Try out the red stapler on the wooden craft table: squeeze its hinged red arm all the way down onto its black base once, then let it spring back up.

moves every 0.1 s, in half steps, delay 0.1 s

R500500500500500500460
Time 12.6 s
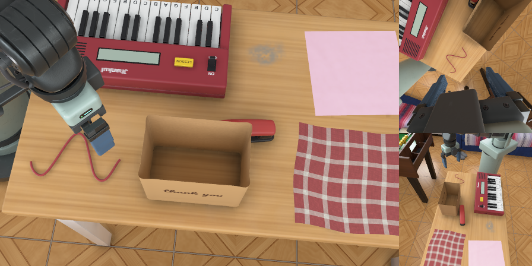C568 R462650314500600500565500424094e443601329

R516502507498506498460
R540504518491514498460
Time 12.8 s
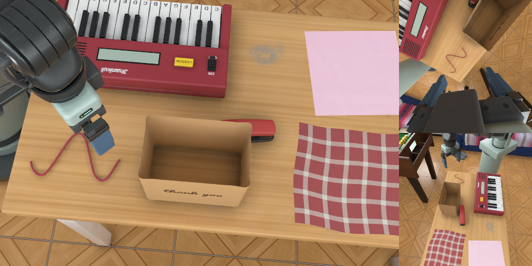C568 R462650314500600500564500424094e443601329

R568508533487520496500
R588512544485526495460
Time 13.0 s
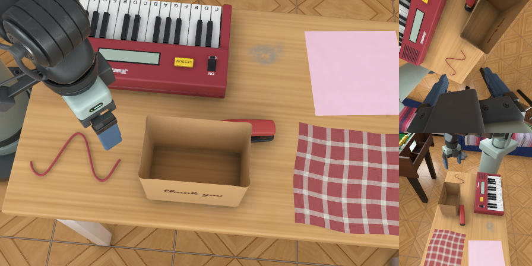C568 R467651316501600496560496420083e446601331

R598518550483530495460
R600524549483530495460
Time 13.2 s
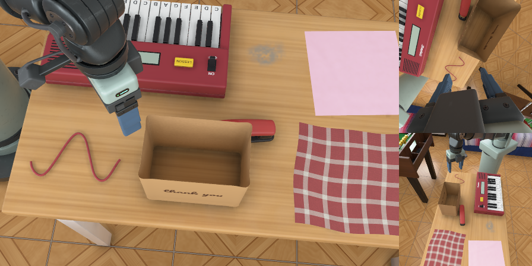C568 R476652321502600490551491415065e453602338

R597532548482530493460
R597542548482530493460
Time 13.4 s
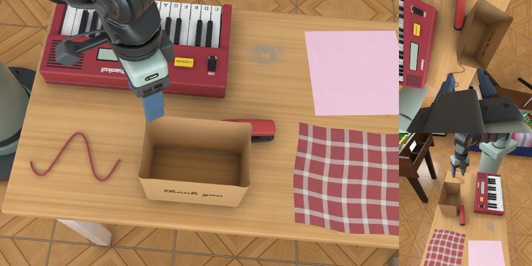C568 R487655326502599484542484410052e462605345

R588548544482530493460
R590560541482530493462
